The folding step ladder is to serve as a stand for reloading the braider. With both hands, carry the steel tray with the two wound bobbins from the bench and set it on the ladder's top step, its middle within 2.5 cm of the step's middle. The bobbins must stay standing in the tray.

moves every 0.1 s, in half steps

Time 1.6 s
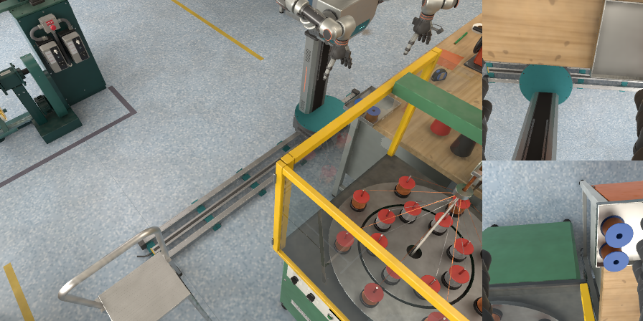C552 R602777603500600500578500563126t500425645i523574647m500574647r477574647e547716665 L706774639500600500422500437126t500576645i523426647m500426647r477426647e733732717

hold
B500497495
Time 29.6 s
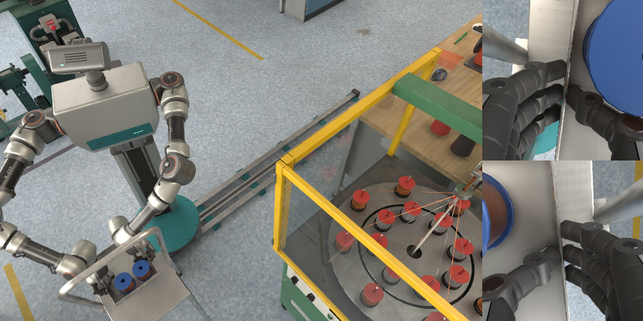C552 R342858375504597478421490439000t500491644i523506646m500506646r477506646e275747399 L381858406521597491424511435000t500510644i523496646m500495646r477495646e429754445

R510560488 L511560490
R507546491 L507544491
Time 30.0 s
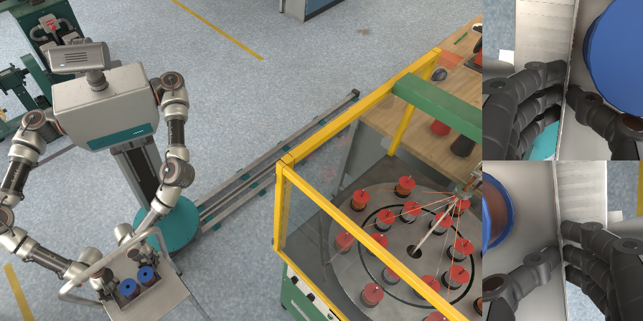C552 R344867373505597478421490439000t500491644i523506646m500506646r477505646e280755400 L382867404521597491424511435000t500510644i523496646m500495646r477495646e427762447

R500502500
hold
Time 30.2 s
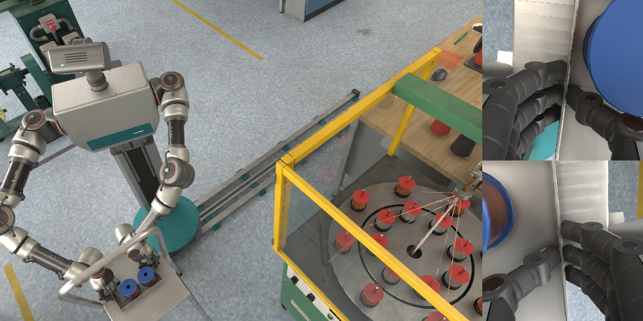C552 R344868373505597477421490439000t500491644i523506646m500506646r477505646e281755400 L383867404521597491424510435000t500510644i523496646m500495646r477495646e427763447

hold
R500502500 L500500500
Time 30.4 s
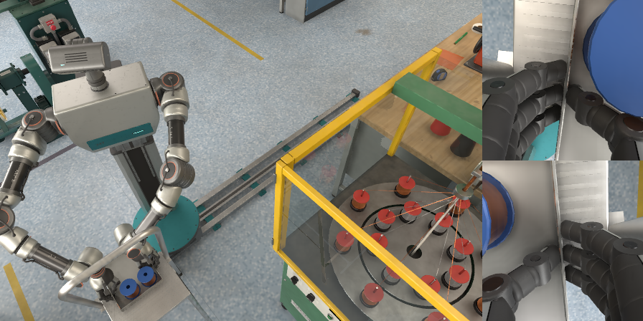C552 R344868373505597477421490439000t500491644i523506646m500506646r477505646e281755400 L383867404521597491424510435000t500510644i523496646m500495646r477495646e427763447

R502506499 L502506499e503514503
R503506501 L503508501e507520506
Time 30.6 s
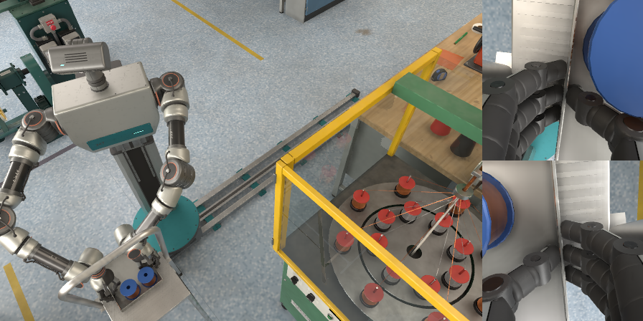C552 R344869373505597477421490439000t500491644i523506646m500506646r477505646e281756400 L383869404521597491424510435000t500510644i523496646m500495646r477495646e427764447

R503504501 L503506501e507516506
R503504501 L503502501e503510503
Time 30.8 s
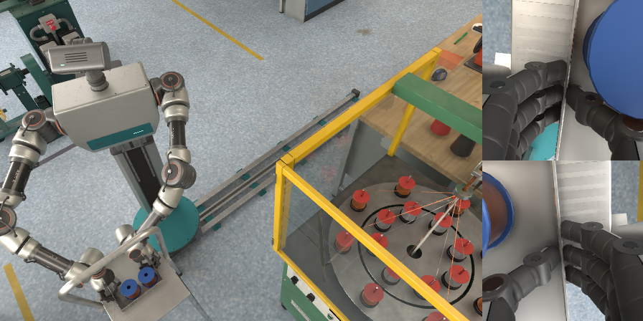C552 R344869373505597477421489439000t500491644i523506646m500506646r477506646e281756400 L383869404521597491424510435000t500510644i523496646m500495646r477495646e428766448

L503502501e500504500
R502506499 L502504499
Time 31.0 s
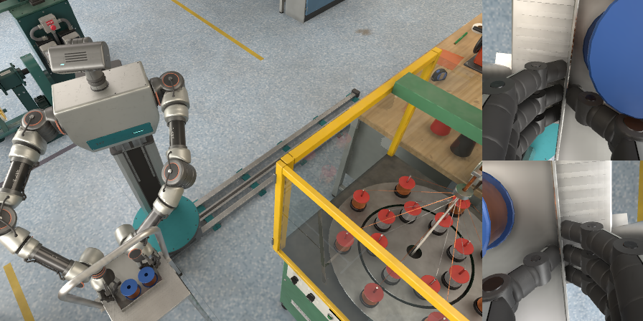C552 R344869373505597477421489439000t500491644i523506646m500506646r477506646e282756400 L383869404521597490424510435000t500510644i523496646m500495646r477495646e428766448

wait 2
R500508500t500510495i500493497m500494497r500494497 L502506499t500488495i500506497m500506498r500507497
Rt500499500i500499500m500499500r500499500 Lt500499500i500501500m500501500r500500501
Ri500501500m500501500r500501500 Lt500501500i500499500m500499500r500499500
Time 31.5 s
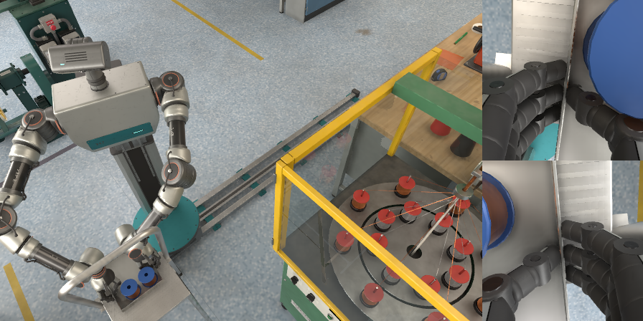C552 R344869373505597477421489439000t500490644i523507647m500507646r477506646e282757400 L383869404521597490424510435000t500511645i523495647m500494647r477494647e428766448

Rt500498500i500501500m500501500r500501500 Lt500501500i500499500m500498500r500498500
Rt500498500i500502500m500502500r500502500 Lt500502500i500498500m500498500r500498500
Rt500496500i500502499m500502499r500503500 Lt500503500i500497500m500497500r500497500
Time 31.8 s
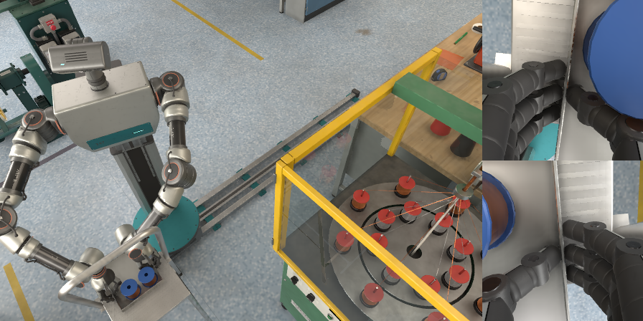C552 R345869373505597477422490439001t500490644i523509647m500509647r477508646e282757400 L383869404521597490424510435001t500512644i523493647m500493647r477493646e428766448

Rt500491501i500508500m500508500r500509501 Lt500509500i500490500m500491500r500490500
Rt500489502i500507500m500507500r500511501 Lt500510501i500491500r500488500
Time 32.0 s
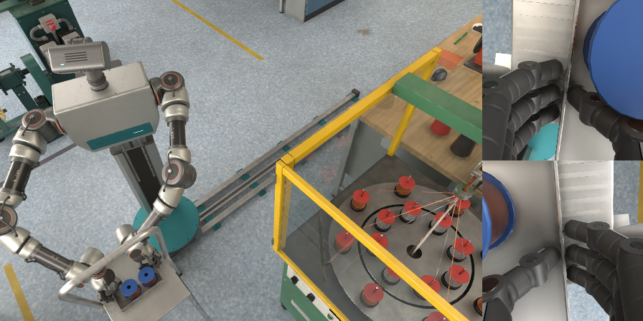C552 R345869373505597477422490439006t500488643i523512646m500512646r477511646e282757400 L383869404521597490424510435007t500514643i523489646m500488647r477489646e428766448

Rt500488502r500511501 Lt500511501r500488500
Rt500488502i500502500r500509500 Lt500511502r500495500
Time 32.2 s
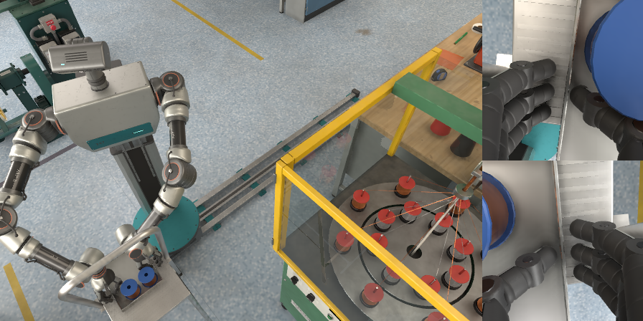C552 R345869373505597477422490439013t500485643i523516646m500515646r477518647e282757400 L383869404521597490424510435014t500517643i523485647m500485647r477482646e428766448

R495500504t500489502r500502500 L495500504t500511502r500500501
R490492512t500489503r500498500 L488490513502502499500r500503501
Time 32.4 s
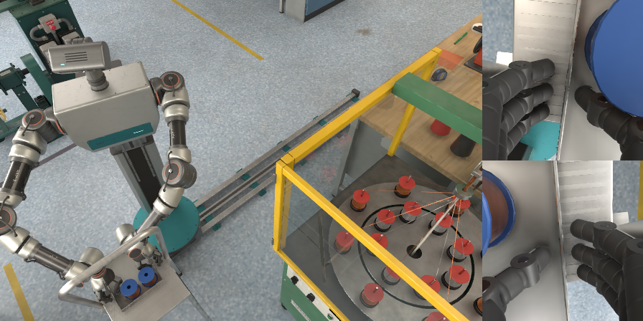C552 R344869374505597477421490439019t500479644i523516646m500516646r477519646e281756400 L383869405521597490424510435020t500522644i523484647m500484647r477482647e428766448

R475482530r500496500 L473480531t500508502
R456474554t500500501 L455474553500500500500t500499501r500502500
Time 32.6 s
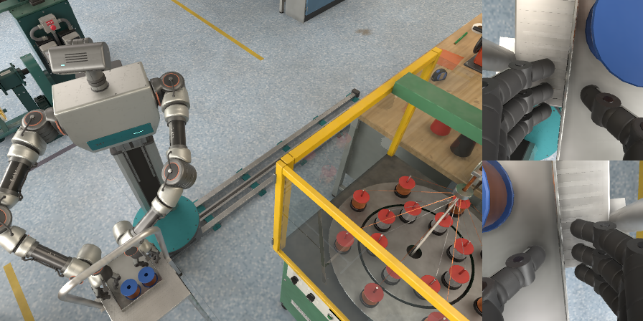C552 R341866378505597477421490439023t500475646i523516646m500516646r477517646e278754400 L379866409521597491424510436024t500526645i523484647m500484647r477484647e428765448

R443474570t500506500e443470508 L444474569t500493500
R439478573t500507499 L439478573
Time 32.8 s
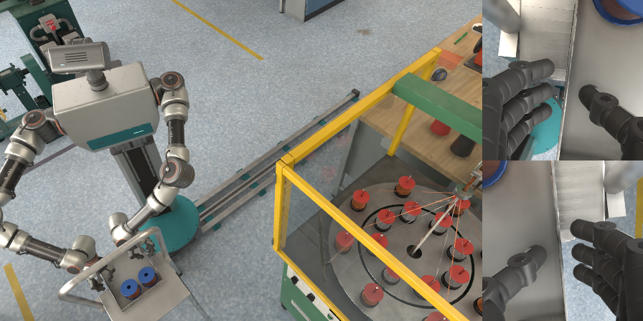C552 R336864384505597477422489439021t500477646i523516646m500516646r477516646e272751401 L375864415521597490424510436022t500524645i523484647m500484647r477484647e427762447

R440486575 L439484573t500494500e476500498
R436494576503500501500e426508529 L436492576e472520504
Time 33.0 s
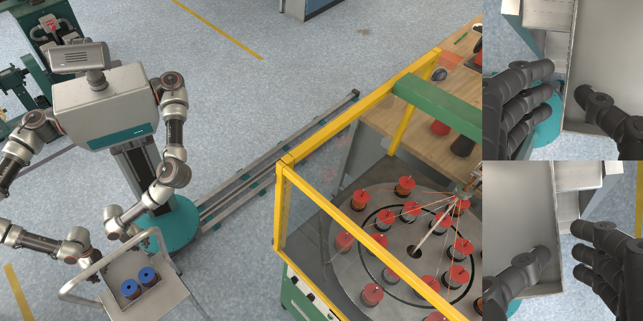C552 R328862394505597477422490439017t500481645i523516646m500516646r477516646e265749403 L366862425521597490424510436017t500519645i523484647m500484647r477484647e424762447

R441502573e429518532 L441502573t500498500e469528507
R450510561t500501500 L451512563e473538512
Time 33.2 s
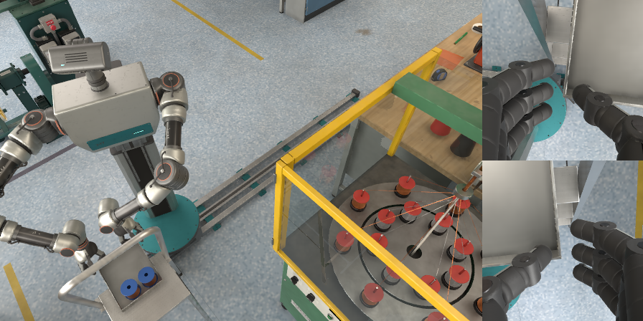C552 R321863402505597477422490439017t500481645i523516646m500516646r477516646e257751406 L360863433521597490424510436016t500518645i523484647m500484647r477484647e421765447

R465518543t500501500 L465520545e480542514
R481526524 L479526525e483534512
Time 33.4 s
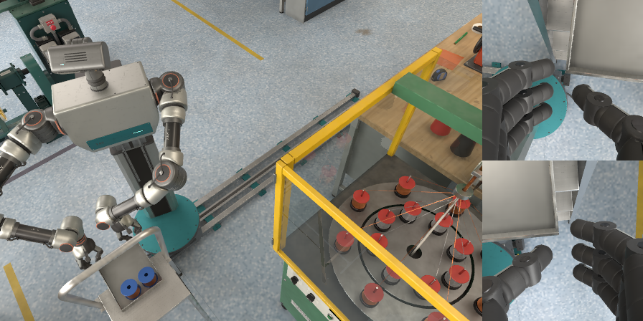C552 R318865406505597477422490439016t500482645i523516646m500516646r477516646e254753408 L357865437521597491424510436016t500518645i523484647m500484647r477484647e419770449

R496526506 L495526504
R509518490 L509518488
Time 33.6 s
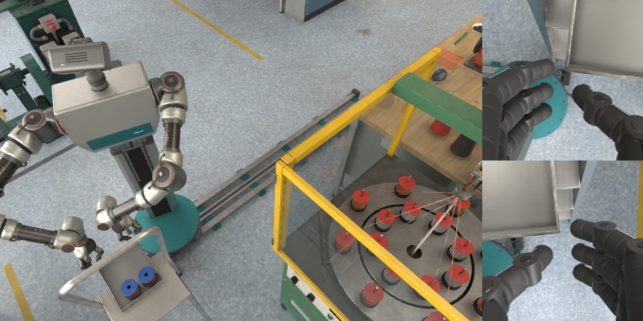C552 R318868406505597478422490439016t500482645i523516646m500516646r477516646e254754409 L357868437521597491424510436016t500518645i523484647m500484647r477484647e418772450

R517510477 L520510478
R525504470 L527502469
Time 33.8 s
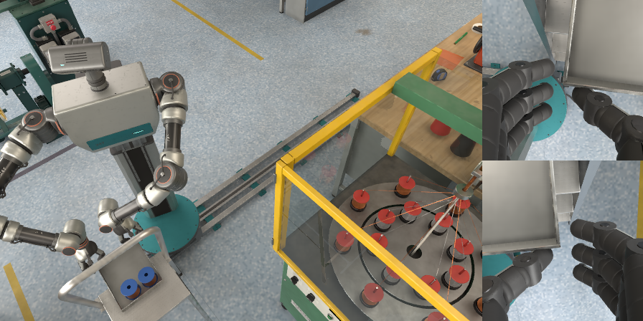C552 R320868403505597478422490439016t500482645i523516646m500516646r477516646e256755408 L359868434521597491424510436016t500518645i523484647m500484647r477484647e419772450

R533500462 L532500460
R539500454 L537500455
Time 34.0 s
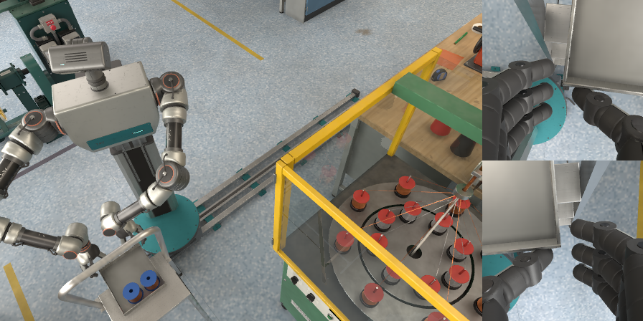C552 R324868399505597478422490439016t500482645i523516646m500516646r477516646e259755406 L362868430521597491424510436016t500518645i523484647m500484647r477484647e421772450

R541500449 L540500451
R539500450 L542500451
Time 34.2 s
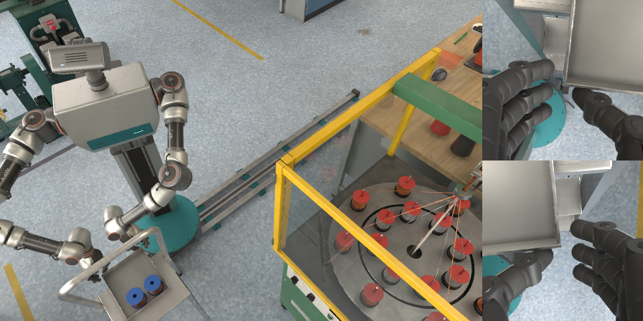C552 R328868393505597478422490439016t500482645i523516646m500516646r477516646e263756405 L367868424521597491424510436016t500518645i523484647m500484647r477484647e424771450

R537500455e539498486 L539500454
R534500460 L534500458
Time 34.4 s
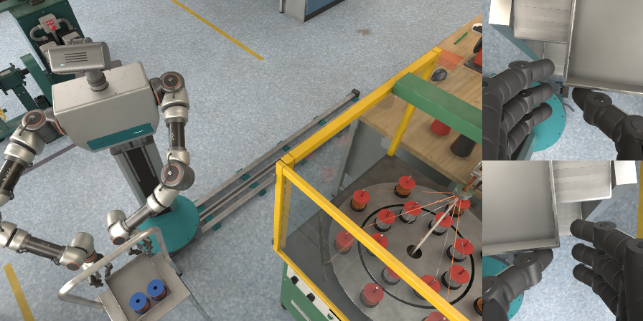C552 R332868388505597478422490439016t500482645i523516646m500516646r477516646e267755403 L371868420521597491424510436016t500518645i523484647m500484647r477484647e426770450

R528500466 L527500464
R522500473 L524500472
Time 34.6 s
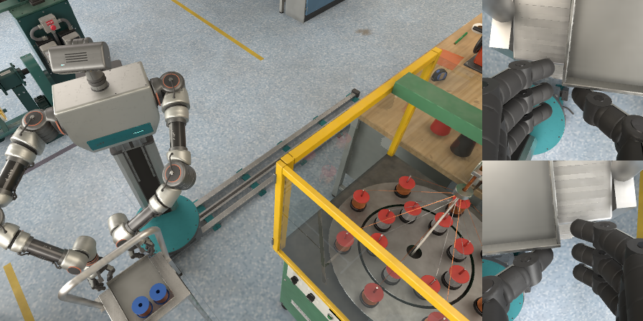C552 R335868385505597478422490439016t500482645i523516646m500516646r477516646e270756402 L374868416521597491424510436016t500518645i523484647m500484647r477484647e427770450

R516500479 L516500479
R512500485 L512500485
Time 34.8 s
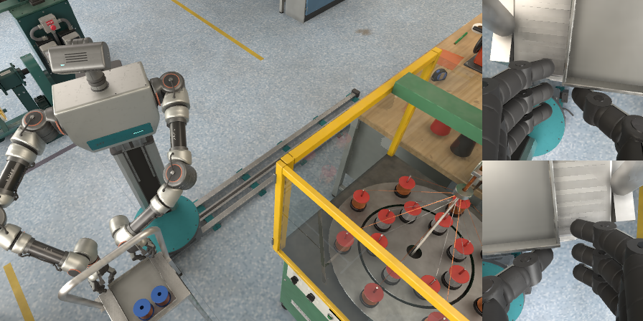C552 R336868383505597478422490439016t500482645i523516646m500516646r477516646e272756402 L375868414521597491424510436016t500518645i523484647m500484647r477484647e428770450

R507500491 L507500491
hold
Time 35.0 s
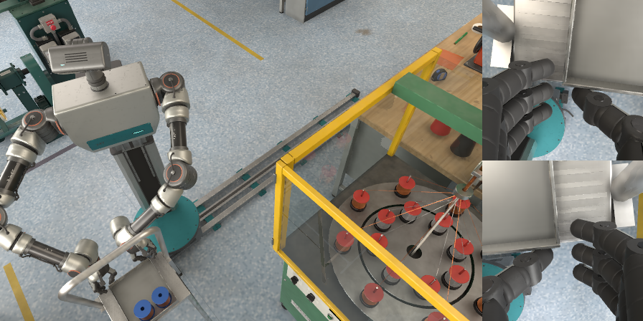C552 R337868382505597478422490439016t500482645i523516646m500516646r477516646e273756402 L376868413521597491424510436016t500518645i523484647m500484647r477484647e429770450

Lt500500499
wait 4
R501502497 L500502500
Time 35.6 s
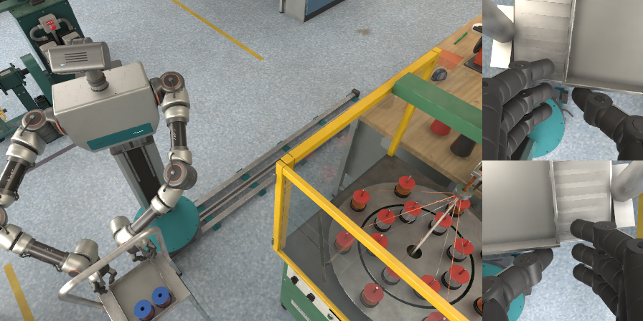C552 R337868382505597478422490439016t500482645i523516646m500516646r477516646e273756402 L376868413521597491424510436016t500518644i523484647m500484647r477484647e429770450

hold
L500502500t500500501
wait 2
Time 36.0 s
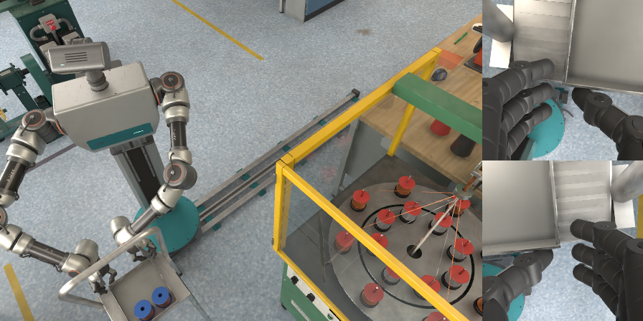C552 R337869382505597478422490439016t500482645i523516646m500516646r477516646e273756402 L376868413521597491424510436016t500518645i523484647m500484647r477484647e428770450

R491496510t500497500i500503500m500503500r500503500 L491496510t500504501i500497500m500497500r500497500
R482488521t500490500i500509500m500509500r500509500 L480488522t500510500i500492500m500491500r500492500
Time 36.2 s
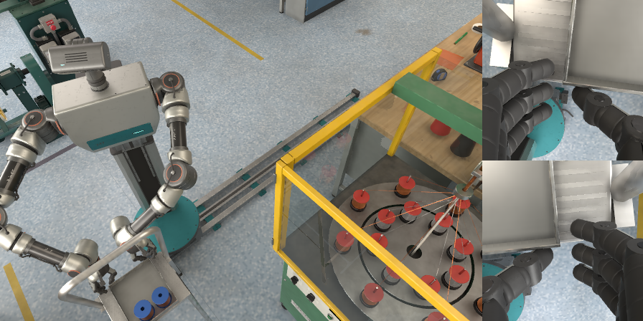C552 R337868383505597478422490439017t500482645i523516646m500516646r477516646e272756402 L375868414521597491424510436017t500518645i523483647m500484647r477484647e428770450

R473474536t500485500i500514500m500514500r500514500 L472472534t500515500i500486500m500486500r500486500
R465458543t500488500 L465456543
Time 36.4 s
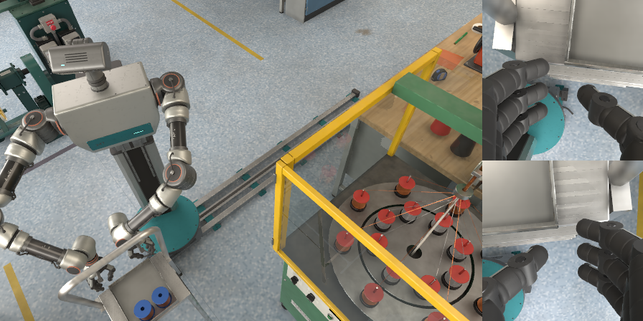C552 R334866386505597478422490439030t500475645i523523646m500523647r477523646e268754402 L372866417521597491424510436030t500525645i523477647m500477647r477477647e428768449

R461444546 L462444548t500507500
R463438545e450460514 L463438545
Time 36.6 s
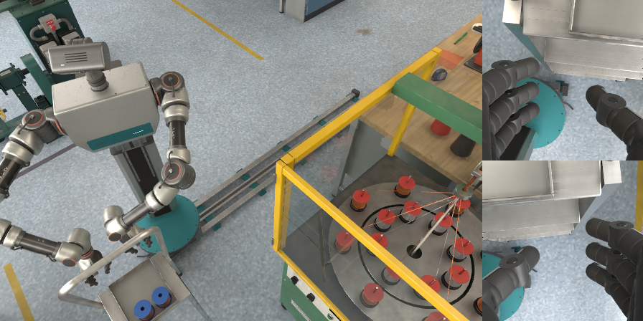C552 R330860391505597477422490439042t500469645i523529647m500529647r477529646e262750404 L368859423521597490424510436043t500531645i523471647m500471647r477471647e428765448

R468436541e454458515 L468438540
R473438536 L473440536
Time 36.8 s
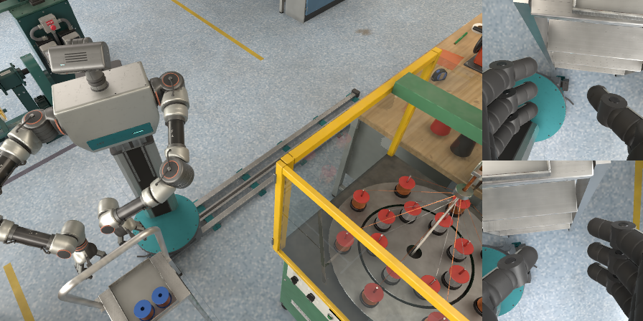C552 R326852396505597477422490439044t500468645i523530646m500530647r477530646e257746406 L364853427521597490424510436044t500532645i523470647m500470647r477470647e427762447

R478448527 L478446527
R483458519 L483458519
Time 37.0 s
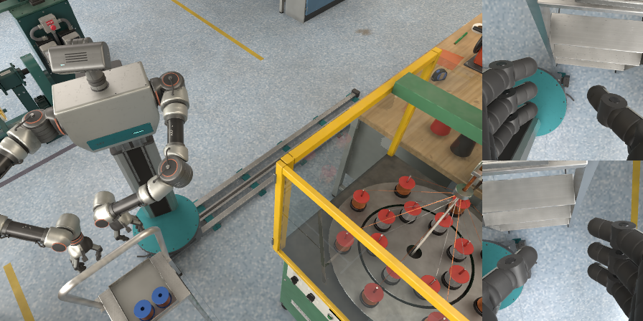C552 R323847399505597477422490439045t500468645i523530646m500530647r477530646e252743408 L362846430521597490424510436044t500532645i523470647m500470647r477470647e426758446

R490470512 L489470510
R494482507 L494480507
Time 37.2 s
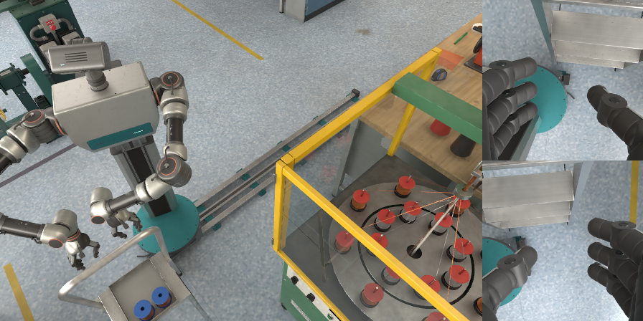C552 R322843401505597477422490439045t500468645i523530646m500530647r477530646e250741409 L361843432521597490424510436044t500532645i523470647m500470647r477470647e426757445

R498492501
R500498500
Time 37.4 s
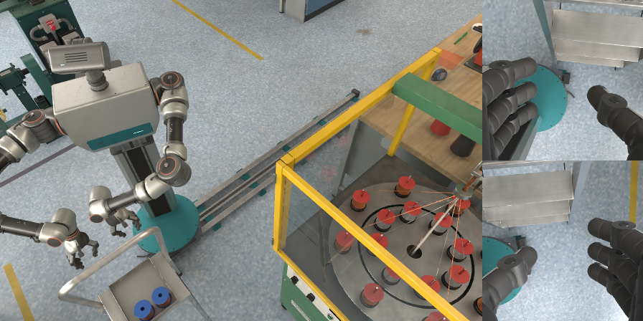C552 R322842401505597477421490439045t500468645i523530646m500530647r477530646e249740409 L360842432521597491424510436044t500532645i523470647m500470647r477470647e426756445

hold
L500500500
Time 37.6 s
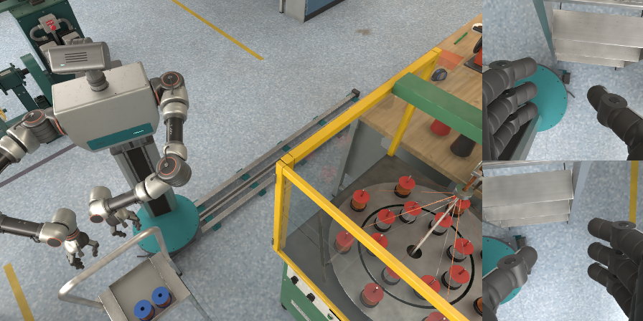C552 R322842401505597478422490439045t500468645i523530646m500530647r477530646e249740409 L360842432521597491424510436044t500532645i523470647m500470647r477470647e426756445

hold
hold
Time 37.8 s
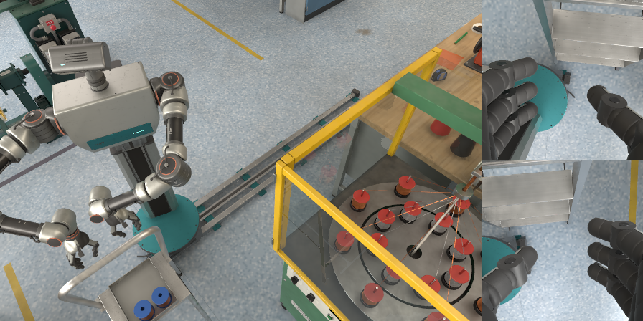C552 R322842401505597478422490439045t500468645i523530646m500530647r477530646e249740409 L360842432521597491424510436044t500532645i523470647m500470647r477470647e426756445

hold
hold
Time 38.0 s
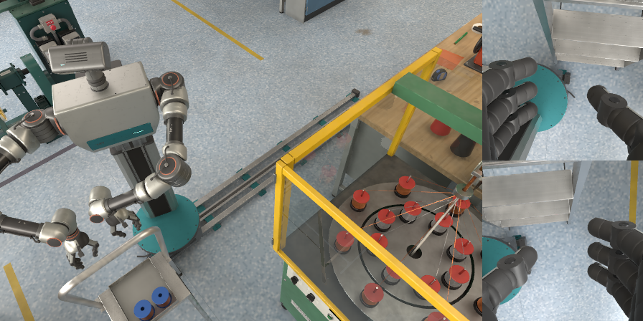C552 R322842401505597478422490439045t500468645i523530646m500530647r477530646e249740409 L360842432521597491424510436044t500532645i523470647m500470647r477470647e426756445

hold
hold
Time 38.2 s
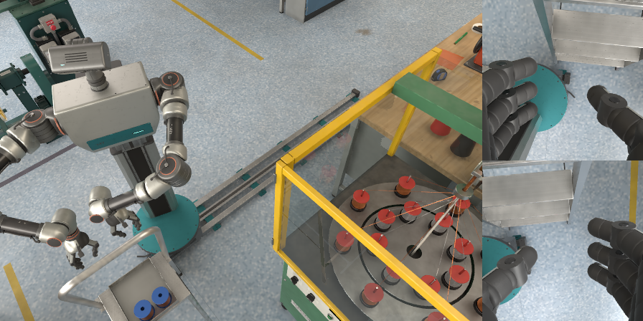C552 R322842401505597478422490439045t500468645i523530646m500530647r477530646e249740409 L360842432521597491424510436044t500532645i523470647m500470647r477470647e426756445

done
